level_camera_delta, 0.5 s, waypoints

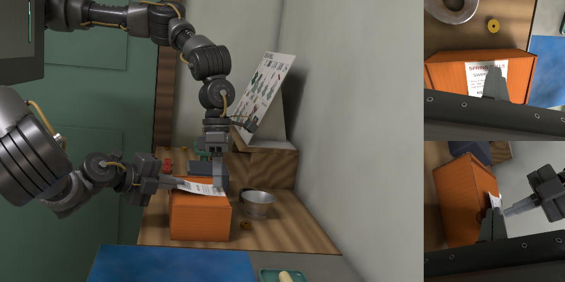R -49 331 941, 81 21 55, 23 -97 3, 0. L 45 323 947, 10 97 -24, -10 -22 -97, 0. Base. Camera 1259, 2 23 97, 100 -9 0

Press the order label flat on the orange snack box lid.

R500498500501501501515 L500512500500500500500 B500500500
